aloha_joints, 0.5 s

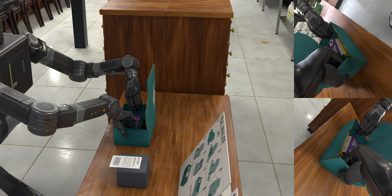R joints 81 24 -96 85 88 -39 -39, 524 17 58, 31 0 -95, -2 100 0, 8, tips 14 32 124, 19 55 125, 4 55 125, -13 55 121, -28 54 110. L joints 41 37 -23 82 79 -84 -83, 529 256 66, 31 -2 -95, 7 100 0, 20, tips 15 -29 124, 21 -64 125, 4 -65 125, -13 -64 122, -27 -66 109. Torso joints 295. Base. Camera 827 -1425 929, -13 89 -43, 99 14 0
[0.711, 0.654, -0.397, 1.436, 1.382, -1.474, -1.447, 0.21, 0.015, -0.029, 0.124, 0.021, -0.064, 0.125, 0.004, -0.065, 0.125, -0.013, -0.064, 0.122, -0.027, -0.066, 0.109, 1.410, 0.425, -1.670, 1.477, 1.532, -0.676, -0.687, 0.09, 0.014, 0.032, 0.124, 0.019, 0.055, 0.125, 0.004, 0.055, 0.125, -0.013, 0.055, 0.121, -0.028, 0.054, 0.110, 0.295, 0.000, 0.000, 0.000]

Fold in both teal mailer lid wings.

[0.710, 0.656, -0.395, 1.439, 1.383, -1.474, -1.445, 0.07, 0.015, -0.036, 0.124, 0.021, -0.059, 0.126, 0.004, -0.056, 0.125, -0.013, -0.054, 0.122, -0.027, -0.057, 0.109, 1.446, 0.411, -1.628, 1.434, 1.658, -0.780, -0.721, 0.29, 0.015, 0.025, 0.124, 0.021, 0.067, 0.125, 0.004, 0.067, 0.125, -0.013, 0.068, 0.121, -0.028, 0.067, 0.110, 0.295, 0.000, 0.000, 0.000]
